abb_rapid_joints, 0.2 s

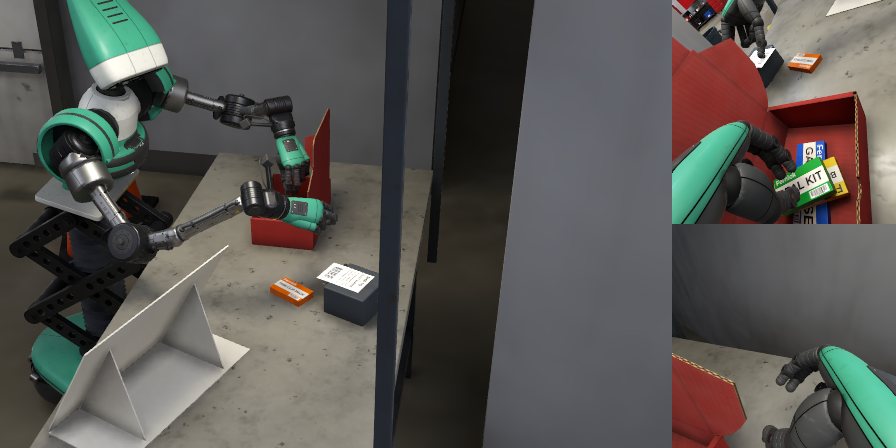R joints 62 34 -16 80 69 -69 21, 689 -207 933, 5 66 -75, 99 5 11, 46, tips 15 16 124, 24 77 126, 7 78 126, -10 41 66, -21 39 60. L joints 74 28 -49 99 65 -80 2, 561 12 886, -1 -2 -100, -60 80 0, 14, tips 15 -32 124, 24 -61 126, 6 -61 125, -10 -40 66, -21 -39 59. Torso joints 154. Base. Camera 1126 -2053 2071, -17 84 -52, 98 21 0
T_ROB_R: MoveAbsJ [61.6,33.6,-16.1,80.1,69.4,-69.1,20.8], vmax, fine, tool0;
T_ROB_R: g_MoveTo 46.0;
T_ROB_R: Set_thumb [14.9,16.4,124.5];
T_ROB_R: Set_index [23.6,77.1,125.5];
T_ROB_R: Set_middle [6.6,77.6,125.8];
T_ROB_R: Set_ring [-9.9,40.7,66.2];
T_ROB_R: Set_little [-21.4,38.9,59.6];
T_ROB_L: MoveAbsJ [74.1,28.1,-49.2,99.1,64.8,-79.5,2.5], vmax, fine, tool0;
T_ROB_L: g_MoveTo 14.2;
T_ROB_L: Set_thumb [14.9,-32.2,124.2];
T_ROB_L: Set_index [23.8,-61.4,125.5];
T_ROB_L: Set_middle [6.4,-61.5,125.5];
T_ROB_L: Set_ring [-9.8,-40.1,66.1];
T_ROB_L: Set_little [-21.0,-39.2,59.3];
Set_torso [153.7];
Set_base [0.0,0.0,0.0];

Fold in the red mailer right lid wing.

T_ROB_R: MoveAbsJ [64.8,28.6,-17.4,73.5,68.2,-65.6,20.6], vmax, fine, tool0;
T_ROB_R: g_MoveTo 45.7;
T_ROB_R: Set_thumb [14.9,16.7,124.6];
T_ROB_R: Set_index [23.4,77.2,125.8];
T_ROB_R: Set_middle [6.5,77.0,126.0];
T_ROB_R: Set_ring [-9.9,40.7,66.3];
T_ROB_R: Set_little [-21.2,38.9,59.7];
T_ROB_L: MoveAbsJ [70.2,28.7,-50.8,98.8,61.9,-75.3,0.9], vmax, fine, tool0;
T_ROB_L: g_MoveTo 13.6;
T_ROB_L: Set_thumb [14.9,-32.4,124.0];
T_ROB_L: Set_index [24.1,-61.7,124.7];
T_ROB_L: Set_middle [6.3,-61.0,124.9];
T_ROB_L: Set_ring [-9.8,-40.1,65.7];
T_ROB_L: Set_little [-21.5,-39.4,59.1];
Set_base [0.0,-0.1,0.0];
